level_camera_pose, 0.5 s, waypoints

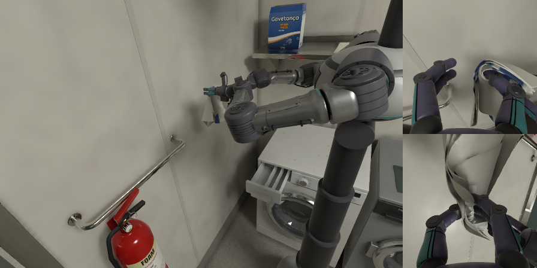R 40 358 848, -97 26 1, 4 18 -98, 1, tips 0 -7 95, 8 3 97, -8 7 95. L -9 325 811, -67 17 72, 74 24 63, 31, tips 0 22 96, 8 -21 97, -8 -21 97. Camera 1803, -7 54 84, 99 13 0
R510590462403526501504518402001t500500500i500500500m500500500 L498581453433517572574524563031t500500500i500500500m500500500

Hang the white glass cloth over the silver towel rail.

R514586466411545501517536408000t500530473i500472478m500478486 L503579442435517574576524560031m500499500
